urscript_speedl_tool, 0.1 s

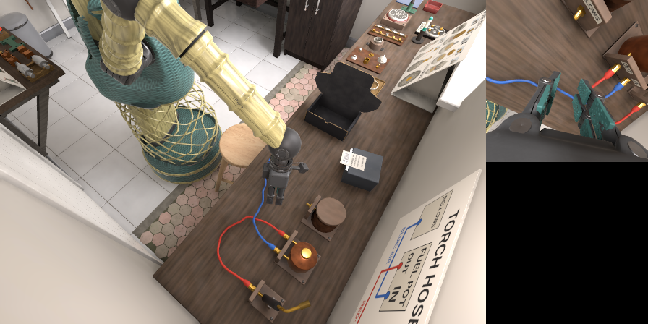R 94 790 339, -3 98 -21, -17 -21 -96, 34. Base. Camera 889, -1 86 51, 100 2 0

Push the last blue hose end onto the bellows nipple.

speedl(in_tool([-0.002, -0.188, -0.033, -0.01, 0.23, -0.65]), a=5)
rq_move(177)
set_base([0.000, 0.000, 0.00])
